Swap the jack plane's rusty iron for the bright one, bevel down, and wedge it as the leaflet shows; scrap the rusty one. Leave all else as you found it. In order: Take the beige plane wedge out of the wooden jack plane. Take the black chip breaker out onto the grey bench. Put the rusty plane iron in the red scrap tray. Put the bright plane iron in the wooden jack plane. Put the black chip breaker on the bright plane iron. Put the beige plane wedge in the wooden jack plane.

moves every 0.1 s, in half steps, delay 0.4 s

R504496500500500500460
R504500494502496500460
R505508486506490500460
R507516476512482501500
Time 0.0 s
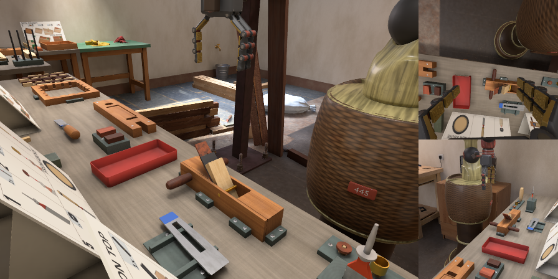C526 R505532429500600500577500436132e588401420

R510524467518474501460
R510526461520468501460
R511528457520468501460
R511528459520468499460
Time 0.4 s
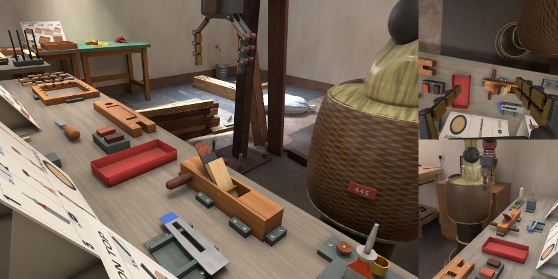C526 R505535426500600506582503443115e588402419

R513530459520468499500
R511528459520466499500
R511528459520466501500
R511530459520468501500
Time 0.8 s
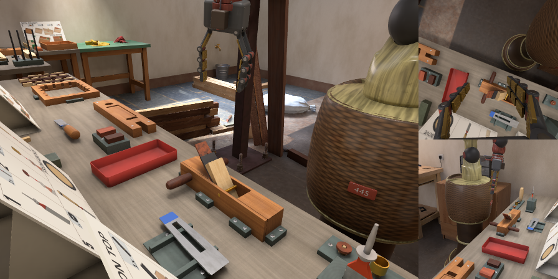C526 R507541418497598518592510461083e586403414

R511530459520468501500
R511530459520468499500
R511528457520466501500
R511528457520466501500
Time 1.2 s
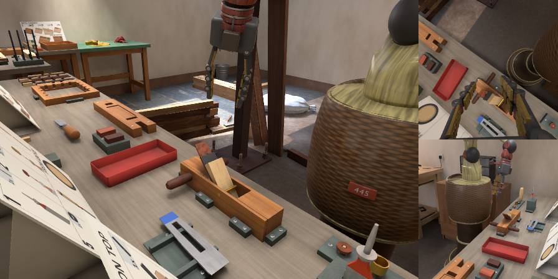C526 R508548409491594533598514488062e583406407

R511528459520468501500
R509528458520468499500
R511530459520468499500
R511530459520466499500
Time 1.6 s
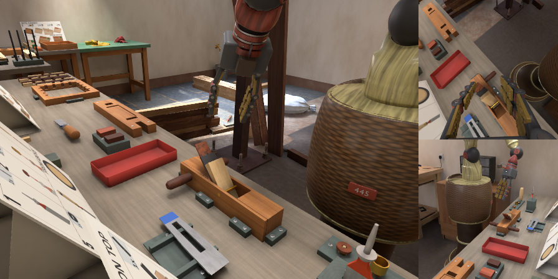C526 R510554401483589542598514511062e580410399

R511530459520466501500
R509530458520468501500
R509530458520468501500
R504534464518468499500
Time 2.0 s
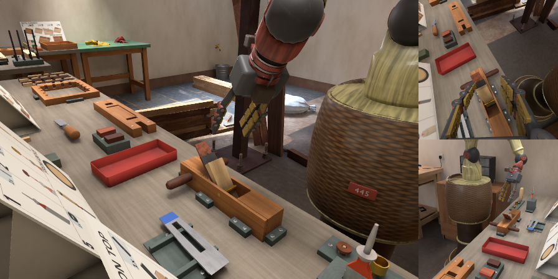C526 R511560392473582550593510535062e577416390

R500538474516470499500
R494538494512478499500
R487532509
R489522517
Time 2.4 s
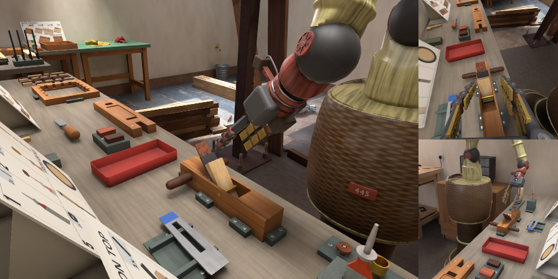C526 R512567384460574554583504556062e575423379

R493510514
hold
R500498502
hold
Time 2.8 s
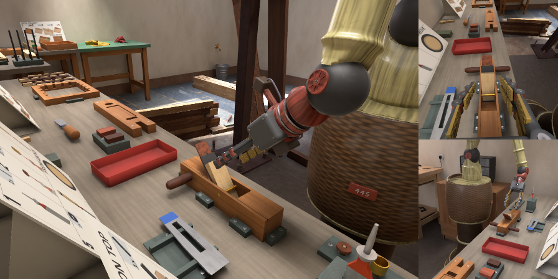C526 R511574384456571554577500564062e572429375

hold
hold
hold
hold
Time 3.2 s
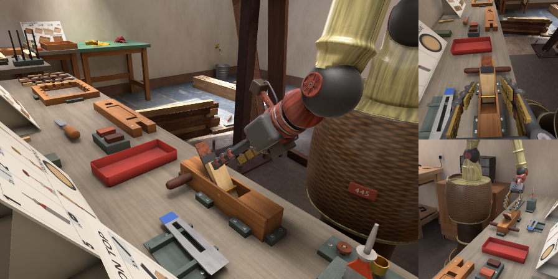C526 R510575384456571554577500564062e571429375

R502496502
R502494502
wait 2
R502498502
hold
R500500504
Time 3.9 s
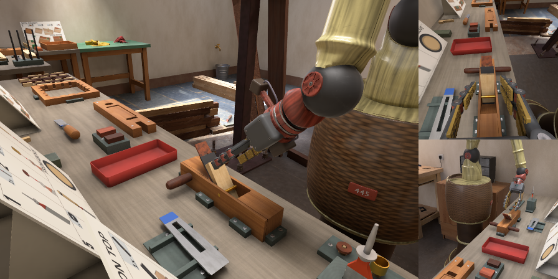C526 R510574384456571554577500564062e571429375

R493510512
R487520517
R483526523
R481526523
R485524523
R489518517
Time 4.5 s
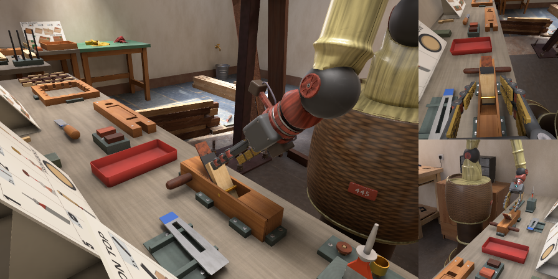C526 R509577386456571554577500563062e569431375

R495508510
R498500504
hold
R502498500500500502470
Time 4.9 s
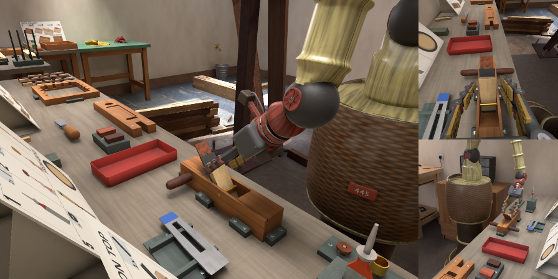C526 R505582390456572554577500563062e565435376

hold
hold
hold
hold
hold
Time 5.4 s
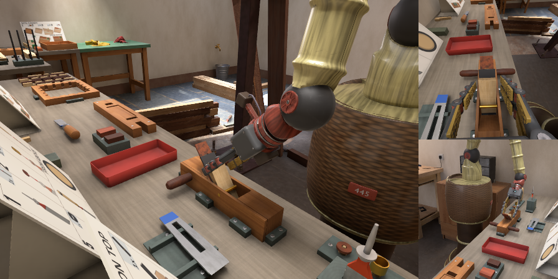C526 R505582390455571554577500564062e565436376

hold
hold
hold
hold
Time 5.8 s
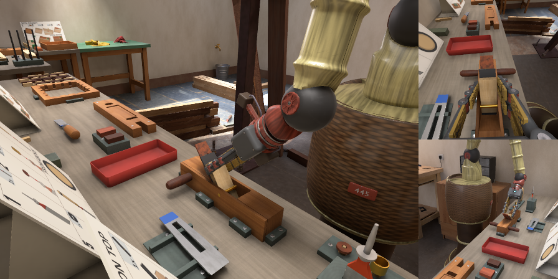C526 R505582390455571554577501564043e565436376

R498490508
R493480516
R485468523
R482462525
